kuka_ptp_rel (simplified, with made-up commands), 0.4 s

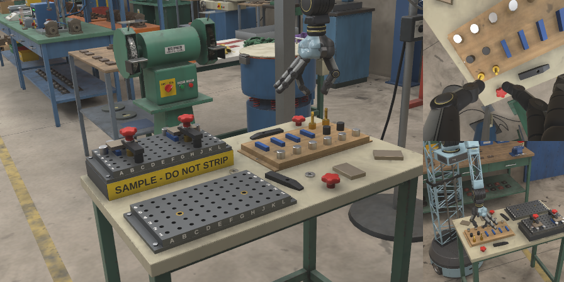R joints 18 59 -3 98 7 23 -64, 689 -230 157, 0 0 -100, 78 62 0, 34, tips 0 -30 176, 30 122 159, 0 27 178, -30 122 159. Torso joints 840. Camera -29 1169 570, 60 -72 -35, -78 -63 -6

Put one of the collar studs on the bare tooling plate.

PTP_REL {A1 -0.39, A2 3.66, A3 0.23, A4 -2.04, A5 0.21, A6 -1.74, A7 0.92}
